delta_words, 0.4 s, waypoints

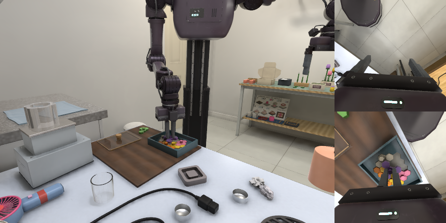R 11 319 717, 0 100 0, 96 0 30, 11. L 579 65 717, 0 100 0, 100 0 -5, 110. Base. Camera 370, 0 29 96, 100 0 0

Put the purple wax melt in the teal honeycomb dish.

R down 12 near 1 tipaway 0 close 11 L right 0 tipaway 0 B500500500
